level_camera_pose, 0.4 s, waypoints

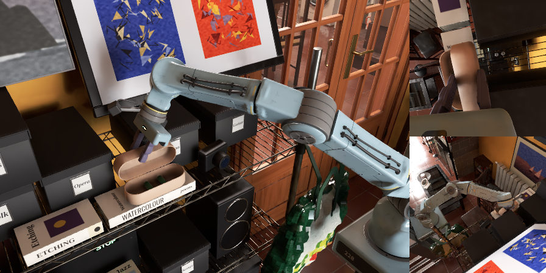R -171 545 747, -45 86 -24, -57 -7 82, 36. Base. Camera 673, 0 56 83, 100 0 0
R457636437455586476443493582036 B500500500

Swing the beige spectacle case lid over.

R461634431435576505451452573031
